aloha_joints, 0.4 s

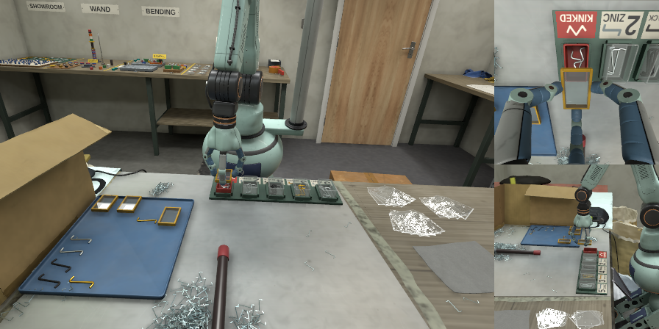R joints 8 3 137 2 29 -70, 288 -46 81, 0 -1 -100, 50 87 -1, 46, tips 0 -31 146, 27 16 146, -26 15 146. Torso joints 168. Base. Camera 1017 14 488, -89 1 -45, -1 100 4
[0.141, 0.059, 2.387, 0.033, 0.507, -1.216, 0.32, 0.000, -0.031, 0.146, 0.027, 0.016, 0.146, -0.026, 0.015, 0.146, 0.168, 0.000, 0.000, 0.000]

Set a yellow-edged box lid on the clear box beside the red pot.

[-0.083, 0.035, 2.479, -0.038, 0.443, -0.932, 0.22, 0.000, -0.016, 0.140, 0.008, 0.003, 0.137, -0.007, 0.004, 0.137, 0.168, 0.000, 0.000, 0.000]
